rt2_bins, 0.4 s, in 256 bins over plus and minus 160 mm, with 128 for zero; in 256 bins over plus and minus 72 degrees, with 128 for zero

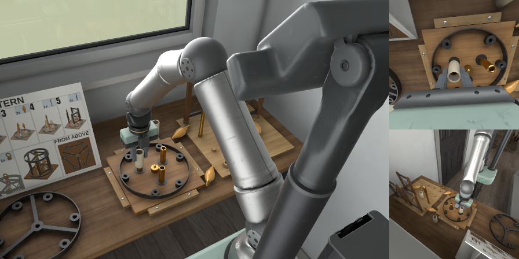R 548 85 850, 0 0 -100, 0 -100 0, 28. Camera -203 416 1719, 60 -44 -67, -51 -85 10

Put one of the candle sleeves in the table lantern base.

0 128 128 113 128 128 128 206
